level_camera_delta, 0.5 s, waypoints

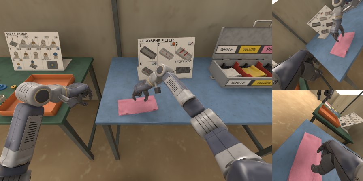R 25 571 489, -1 100 -2, -99 0 12, 30, tips 15 16 125, 15 78 125, 6 44 75, -10 41 66, -22 39 59. L -234 453 380, 8 99 15, -38 17 -91, 9, tips 15 -30 124, 15 -64 125, 6 -44 74, -10 -40 66, -21 -39 60. Base. Head 0 45. Camera 616, 0 71 70, 100 0 0

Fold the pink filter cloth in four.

R487509490502474500499t500500500i500500500m500499500r500500500l500500500 L494496499501503501501t500501500i500500500m500500500r500500500l501500499 B500500500
